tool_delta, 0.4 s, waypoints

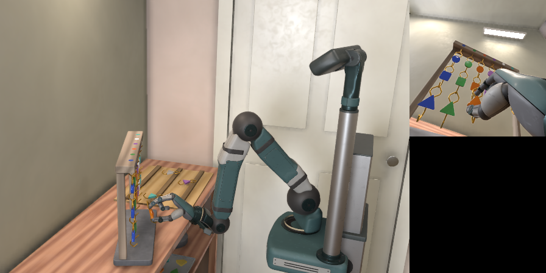R -150 688 1358, -92 23 -32, -30 -93 21, 15, tips 15 26 124, 15 68 125, 6 44 68. Base. Camera 798, 1 30 96, 100 -3 0

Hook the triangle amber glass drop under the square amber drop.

R499503516505498500485t500504499i500496499m500500500 B500500500
